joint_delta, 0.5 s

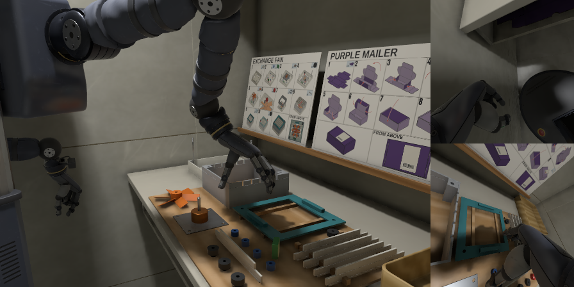R joints 4 101 -53 132 33 -76 129, 259 -502 906, -16 -5 -99, 34 -94 -1, 96, tips 15 -12 123, 21 106 124, 4 106 125, -13 107 122, -28 104 102. L joints -40 13 -28 125 -18 -74 33, 155 129 737, -40 4 -91, -92 -3 40, 10, tips 15 -29 125, 15 -64 125, 6 -44 74, -10 -40 66, -22 -39 60. Torso joints 770. Base. Camera -427 -875 1189, 81 54 -22, 55 -83 -3

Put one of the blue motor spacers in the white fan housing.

R414556447530446545665500t500500500 L500500500500500500500499t500500500i499499500m500500499r500500500l500500500 B500500500
